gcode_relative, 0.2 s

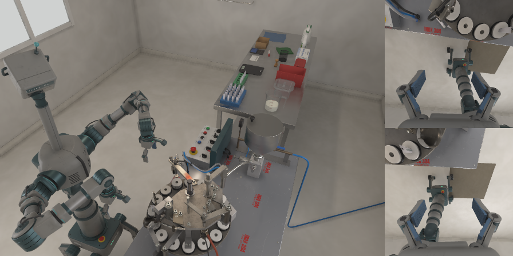R 426 -149 192, 0 0 -100, 0 -100 0, 96. L 448 199 211, 0 0 -100, 0 -100 0, 96. Base. Camera 1009 -682 1297, -25 71 -66, 94 33 -1

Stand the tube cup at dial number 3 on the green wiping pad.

T1 G91 G1 X-0.5 Y0.0 Z-0.2
T2 G91 G1 X-0.6 Y-0.1 Z0.2
